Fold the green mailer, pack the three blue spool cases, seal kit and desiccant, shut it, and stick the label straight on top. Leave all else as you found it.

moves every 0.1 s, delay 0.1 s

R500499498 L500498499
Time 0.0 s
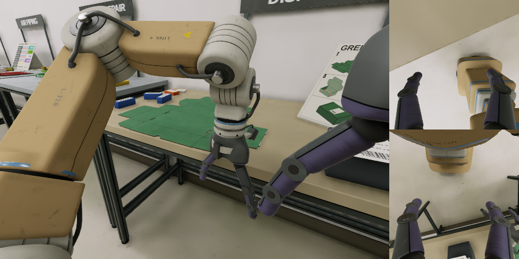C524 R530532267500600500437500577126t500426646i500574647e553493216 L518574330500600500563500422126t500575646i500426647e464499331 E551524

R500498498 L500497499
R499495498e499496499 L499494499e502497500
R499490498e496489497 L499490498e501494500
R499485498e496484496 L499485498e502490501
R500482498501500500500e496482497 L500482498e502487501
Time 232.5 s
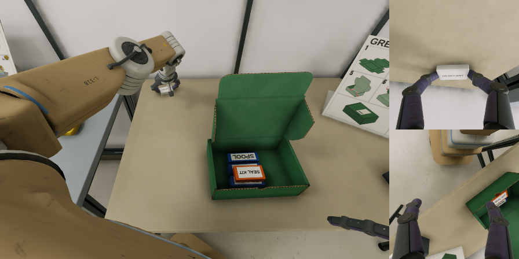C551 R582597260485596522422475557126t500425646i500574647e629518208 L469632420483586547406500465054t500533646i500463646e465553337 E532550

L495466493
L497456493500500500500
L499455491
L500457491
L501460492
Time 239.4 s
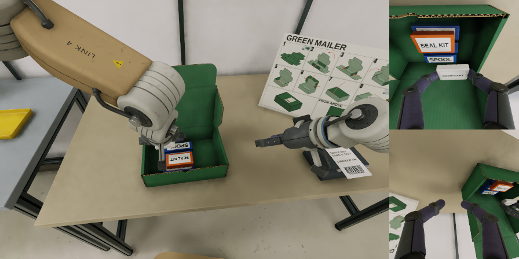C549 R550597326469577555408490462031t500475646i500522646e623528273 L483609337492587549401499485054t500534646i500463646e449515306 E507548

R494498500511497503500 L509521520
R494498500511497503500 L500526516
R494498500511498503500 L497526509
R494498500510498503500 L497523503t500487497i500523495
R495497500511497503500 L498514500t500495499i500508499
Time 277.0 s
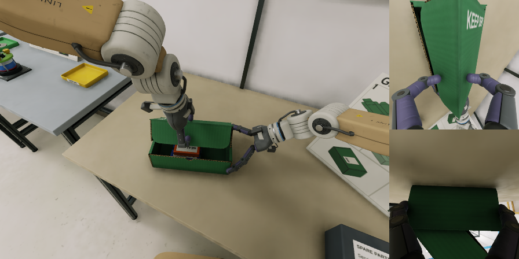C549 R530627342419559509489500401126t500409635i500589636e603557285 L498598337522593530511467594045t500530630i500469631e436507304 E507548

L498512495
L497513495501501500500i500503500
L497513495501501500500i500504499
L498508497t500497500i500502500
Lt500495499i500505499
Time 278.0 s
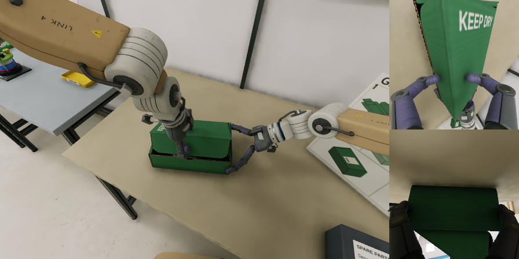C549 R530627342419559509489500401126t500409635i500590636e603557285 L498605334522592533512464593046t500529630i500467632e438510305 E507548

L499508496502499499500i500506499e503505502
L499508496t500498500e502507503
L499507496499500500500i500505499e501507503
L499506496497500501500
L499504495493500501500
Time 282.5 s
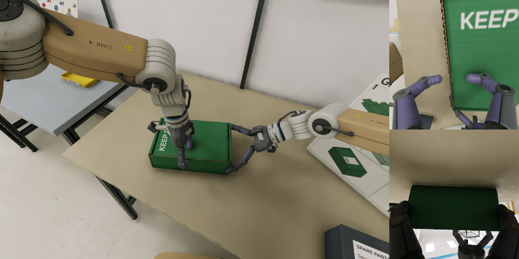C549 R530627342419559509489500401126t500409635i500590636e603557285 L497618327516598493512505599043t500530630i500470631e442521309 E507548

Lt500502501
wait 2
Rt500506503i500491505 L496489499500500499500
Rt500501500i500500501 L493478499501500499500
Rt500498498i500502499 L484473500503499498500t500500501
Rt500496497i500504498 L474474501505499497500t500499500
Rt500491493i500509495 L462475503507499497500t500499499
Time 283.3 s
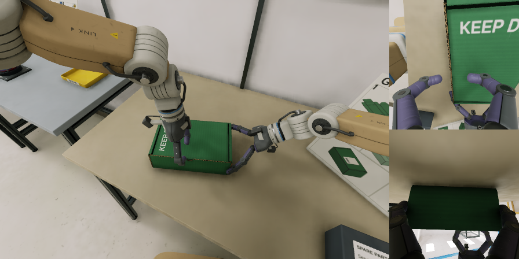C549 R529627342419559509489500401126t500408633i500592635e603557285 L493609328519598497511501599044t500532631i500470631e432514307 E507548

R502496498t500491493i500510494 L454476504509498496500t500499499
R513485497500500499500t500494495 L451477504510498495500
R525474496500500498500i500502498 L453479503509498495500e447489479
R530466495500499496500 L471486501506499498500e469494486
R530463495499499494500 L490494500e491499496
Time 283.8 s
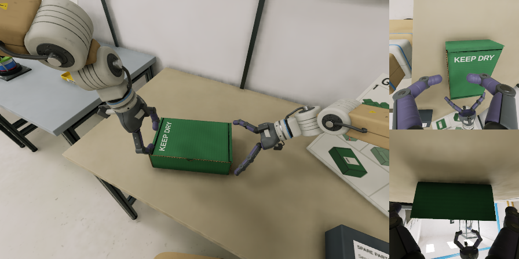C549 R537620341421560510488500401126t500399626i500602629e611550282 L470598331527595514507484598043t500531630i500470631e405508299 E507548

R527461496498499491500 Le502500501
R523463496498499490500 L501499499499500500500
R513476497499499493500
R504489498
hold
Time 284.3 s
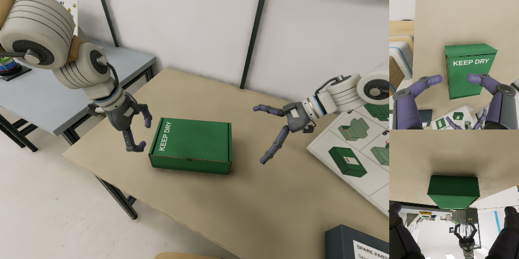C549 R548605340429570508489500401126t500399626i500601629e615537280 L469597331527595514507484598043t500531630i500470631e405508299 E507548

hold
L500499499
hold
Lt500501502i500498502
Lt500506507i500489509
Lt500526516i500473516
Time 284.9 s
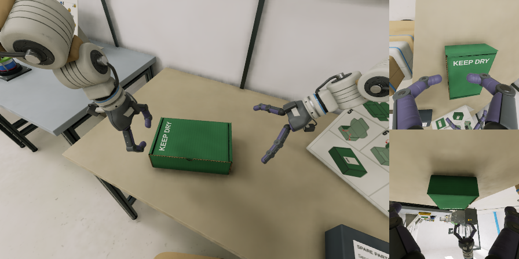C549 R548604340429570507490500401126t500399626i500601629e615537281 L469597331526595514507484598049t500533633i500467634e405508299 E507548

Lt500536514i500467513
Lt500533507i500472507
Lt500519500
Lt500508499i500491499
hold
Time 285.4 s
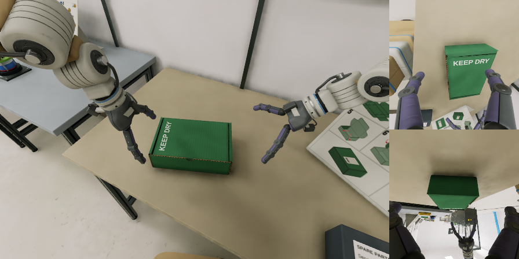C549 R548604340429570507490500401126t500399626i500601629e615537281 L469597331526596513507484598126t500574646i500429648e405508299 E507548

Li500497499
Rt500501501i500500501
Rt500507507i500493506
Rt500516514i500483513
Rt500523516i500476515
Rt500519513i500479512
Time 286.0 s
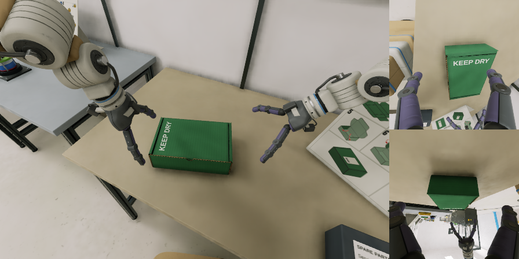C549 R548604340429570507490500401126t500410637i500592637e615537281 L469597331526595514507484598126t500575646i500426647e405508299 E507548

hold
hold
Rt500502500
hold
R505497494504501499500t500512499i500487500 Lt500495500i500505500
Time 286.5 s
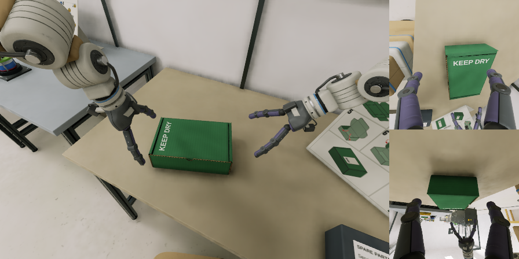C549 R548604340429570507490500401126t500426646i500575647e615537281 L469597331526595514507484598126t500575646i500426647e405508299 E507548

R515495484511501497500
R523492477516500496500t500510499i500490499 Lt500496500i500505500
R525491475517500496500t500507500i500490499 Lt500497500i500504500
R524492476517500496500t500506501i500489500 Lt500497500i500504500
R523492476516500496500t500506500i500488500 Lt500497500i500504500
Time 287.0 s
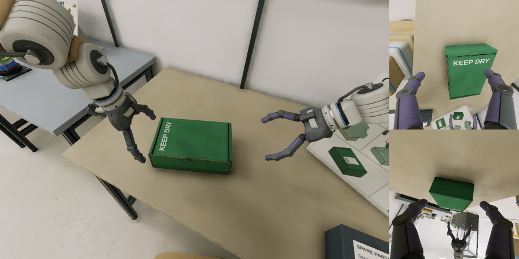C549 R558602331434571525489524403100t500441646i500557647e632536263 L469597331526595514507484598117t500568647i500434647e405508299 E507548

R523492476516500496500t500506500i500488500 Lt500497500i500504500
R523492476517500496500t500507500i500488500 Lt500497500i500504500
R524493475517500495500t500507500i500488500 Lt500497500i500504500
R524493476517500495500t500508500i500488500 Lt500497500i500504500
R523493476517500496500t500508500i500488500 Lt500497500i500504500
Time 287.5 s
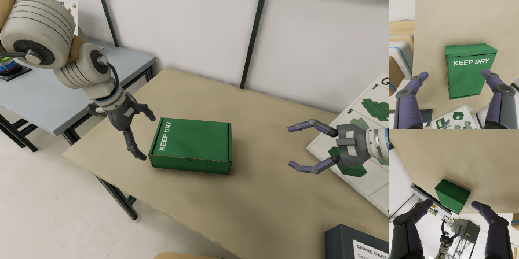C549 R571598319440565547492554416071t500451646i500539647e643539237 L469597331526595513507484598106t500563647i500440647e405508299 E507548

R523493477517500496500t500508500i500488500 Lt500497500i500504500
R523493476517500496500t500508500i500490500 Lt500502500i500504500
R523493476517500496500t500511500i500495500 Li500504500
R524493476517500496500t500512500i500497500 Li500504500
R524493476517501496500t500512500i500498500e489505450 Li500504500
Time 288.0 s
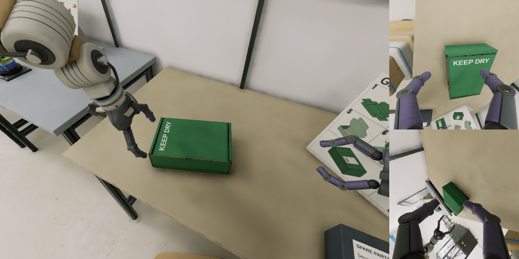C548 R584595308445552566497577437043t500466646i500525647e643542209 L469597331526596513507484598100t500563647i500446647e405508299 E507548

R523493476517500496500t500502499i500493498e487504454 Li500504500
R523493477518500496500t500508497i500484495e485503459 Li500504500
R523494477517500496500t500504499i500496499e484502464 Lt500501499i500504500
R523494477517500496500t500509498i500493498e483505468 Li500505500
R523493477517500496500t500499502i500509503 Li500505500
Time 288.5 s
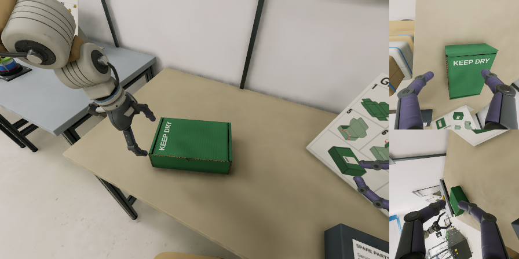C548 R597591296449533580504593464022t500477644i500515644e634543186 L469597331526596513507484598095t500564646i500451647e405508300 E507548

R524493477517500496500 Li500505500
R518495482514500497500 Li500505500
R508497491 Li500505500
Li500505500
R499499500500500500500i500501500 Li500505500
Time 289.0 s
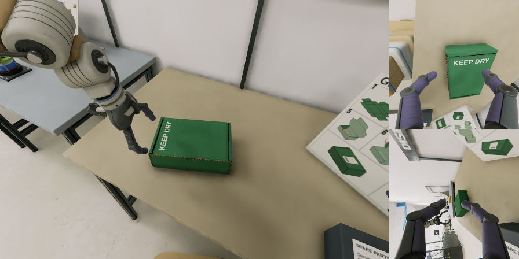C548 R606589288451517585509598485030t500476646i500523647e629544179 L469597332526596514507484598088t500564646i500459647e405508300 E507548

Li500505500
L499499499i500505500 B499502496
R498498499 Li500505500 B495509485
Li500505500 B490518470
Li500505500 B486527455
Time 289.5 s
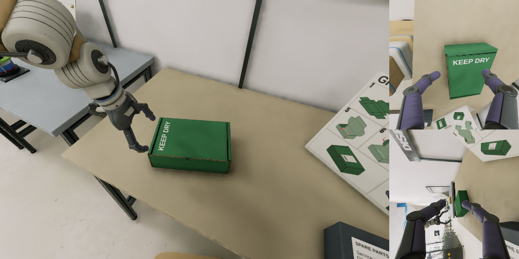C549 R605589288450517585508598485031t500476646i500524647e626544176 L468597331526596513507484598082t500564646i500466647e403508300 E506548

Li500505500 B483533444
Li500505500 B481539435
Li500505500 B480542431
Li500506500 B479543429
Li500506500 B480541432
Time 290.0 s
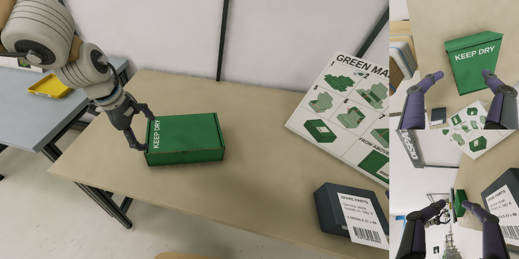C548 R606589288451517585509598485031t500476646i500524647e625544175 L469597332526596513507484598075t500564646i500473647e404508301 E506548

Li500506500 B482535441
Li500506500 B485529452
Li500506500 B490520467
Li500506500 B495510484
Li500506500
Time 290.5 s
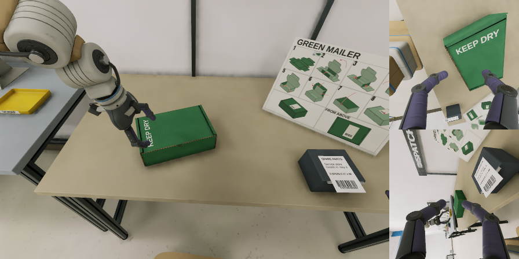C548 R606589288451517585509598485031t500476646i500524647e630545179 L469597332527595514507484598066t500564646i500482647e406508301 E507548

Li500506500
Li500506500
Li500506500
Li500506499
Li500506499
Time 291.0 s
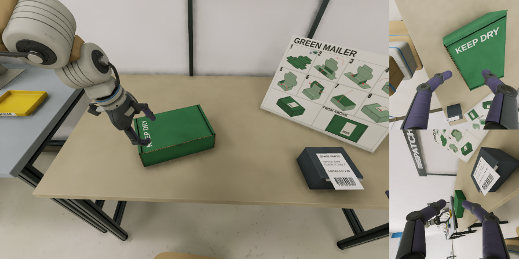C548 R606589288451517585509598485031t500476646i500524647e629545179 L469597332526596514507484598057t500564646i500490647e405508300 E507548

Lt500485501i500506498
Lt500488500i500501500
Lt500487500i500501501
Lt500491500
Lt500492500 E490501
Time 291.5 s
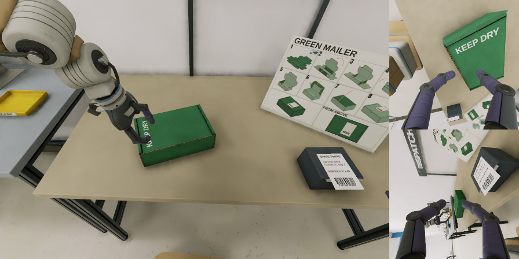C548 R606589288451517585509598485031t500476646i500524647e629545179 L469597332526596514507484598038t500550646i500495647e405508300 E507548

Lt500494500 E465504
Lt500495500 E435507
Lt500495500 E413509
Lt500495500 E412509
Lt500495500 E433507
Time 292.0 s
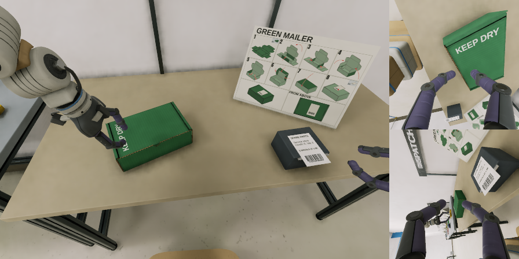C550 R587588314430517569512598488031t500476646i500524647e638544215 L444597320522596520481484597028t500540646i500496647e390507272 E491549

Lt500495500
Lt500495500
Lt500495500
Lt500495500
Lt500495500
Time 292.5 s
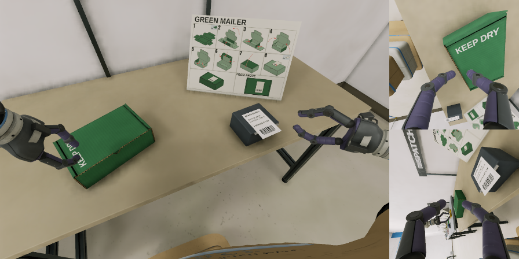C551 R571588328419517556514598490031t500476646i500524647e639544240 L428596308518596524464484592020t500532646i500496647e384507252 E481550

Lt500495500
Lt500495500
Lt500495500
Lt500494500
Lt500494500
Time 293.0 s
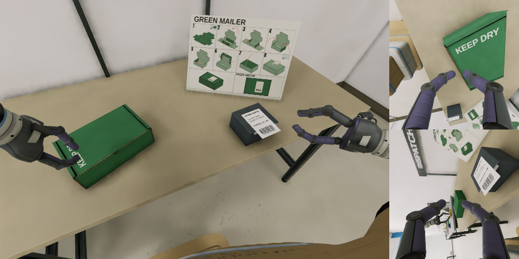C551 R571588328419517555514598490031t500476646i500524647e639544240 L428596308518596524464484592012t500524646i500496647e384507252 E481550

Lt500494500
Lt500494500
Lt500494500
R501505500 Lt500494500
R503520503 Lt500494500
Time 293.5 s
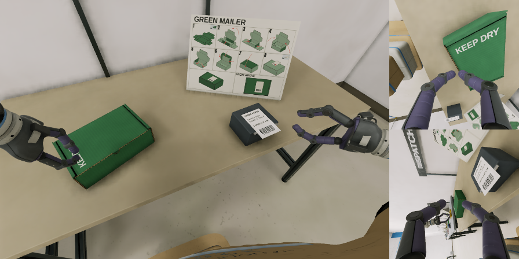C551 R571588328419517555514598490031t500476646i500524647e639544240 L428596308518596524464484592002t500515646i500496647e384507252 E481550

R505529505 Lt500494500
R504524504 Lt500494500
R503516502 Lt500494500
R502513501 Lt500494497i500510495
R505513503500501498500e496520493 Lt500497498i500506497
